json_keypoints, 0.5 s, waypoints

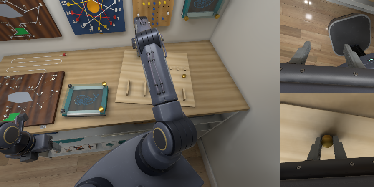R 614 -470 30, 0 0 -100, -44 -90 0, 24. L 311 199 121, 0 0 -100, -35 -94 0, 72. Base. Head -36 58. Camera 29 -41 690, 43 -31 -85, -59 -81 0
{"right": {"points": [614.1, -470.6, 150.0, 624.0, -450.6, 30.0, 604.4, -490.4, 30.0]}, "left": {"points": [311.2, 199.1, 241.3, 295.0, 156.0, 121.2, 327.3, 242.5, 121.4]}, "base": [0.0, 0.0, 0.000], "head": [-0.627, 1.015]}

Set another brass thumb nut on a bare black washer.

{"right": {"points": [613.8, -433.9, 218.1, 617.6, -415.9, 98.1, 610.5, -451.5, 98.1]}, "left": {"points": [311.1, 199.4, 241.3, 295.0, 156.3, 121.2, 327.2, 242.9, 121.3]}, "base": [0.2, 0.0, -0.001], "head": [-0.625, 1.015]}
